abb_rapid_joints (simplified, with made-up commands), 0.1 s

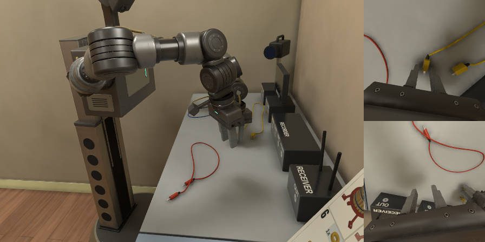R joints 118 42 -115 95 -72 20 103, 573 -319 999, 11 15 -98, -65 76 4, 36. L joints 100 -18 -116 54 -71 24 102, 564 -74 870, 0 -1 -100, 88 47 0, 27. Torso joints 676. Base. Camera 676 -1030 1391, -30 86 -41, 95 30 -7
T_ROB_R: MoveAbsJ [118.2,42.2,-115.0,95.0,-71.6,20.0,103.1], v10, fine, tool0;
T_ROB_R: g_MoveTo 35.9;
T_ROB_L: MoveAbsJ [99.5,-18.3,-116.0,54.3,-70.7,24.2,102.4], v10, fine, tool0;
T_ROB_L: g_MoveTo 27.2;
Set_torso [676.1];
Set_base [0.0,0.0,0.0];

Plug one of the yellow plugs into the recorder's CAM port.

T_ROB_L: MoveAbsJ [99.3,-18.2,-116.1,54.3,-70.5,24.0,102.3], v30, fine, tool0;
T_ROB_L: g_MoveTo 0.2;
